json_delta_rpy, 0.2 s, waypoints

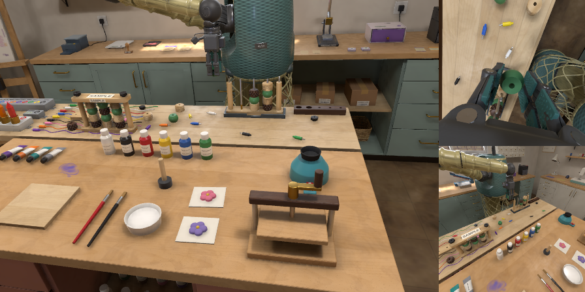R 515 -214 1040, 0 -1 -100, -99 16 0, 39. Base. Camera 1854 -112 1467, -86 -7 -51, -4 100 -7

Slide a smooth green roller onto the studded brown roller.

{"arm": {"position": {"x": 21.1, "y": 99.3, "z": 14.5}, "rotation": {"roll": 0.7, "pitch": -0.2, "yaw": -0.5}, "grip": 0.26}, "base": {"forward": 0.2, "left": 0.0, "turn_left": 0.0}}
